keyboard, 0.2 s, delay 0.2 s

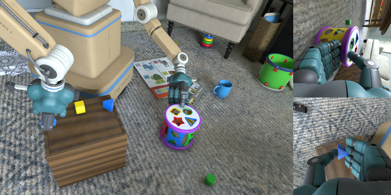R -285 545 464, -31 94 13, -16 -19 97, 21, tips 0 -25 179, 43 22 183, 14 22 183, -14 22 183, -43 22 183. L 258 723 760, 1 50 -87, 0 -87 -50, 26, tips 0 32 181, 43 -20 183, 14 -20 183, -14 -20 183, -43 -20 183. Camera 882, 7 67 74, 99 -10 0

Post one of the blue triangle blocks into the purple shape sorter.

R> d26 r3 w8 q2 l2 x15 L> x15
